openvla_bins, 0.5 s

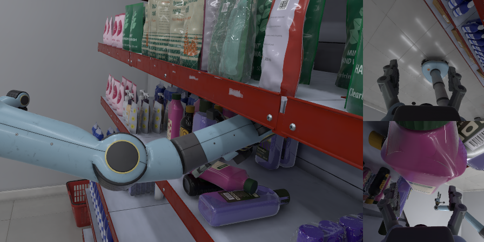R 77 117 865, -42 48 77, -67 41 -62, 104. L -677 132 1310, -7 96 26, 92 16 -35, 104. Camera 1546, 7 -96 -26

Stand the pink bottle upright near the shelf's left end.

138 152 131 94 143 105 156 128 128 128 128 128 128 255
